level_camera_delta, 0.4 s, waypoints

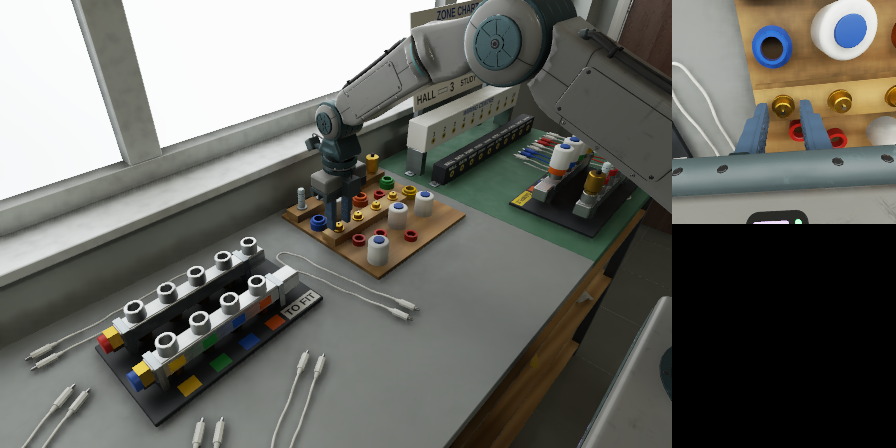R 4 517 743, -1 100 0, 72 1 69, 31. Base. Camera 571, 0 58 82, 100 0 0

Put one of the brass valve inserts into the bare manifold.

R500508500500500500500 B500500500
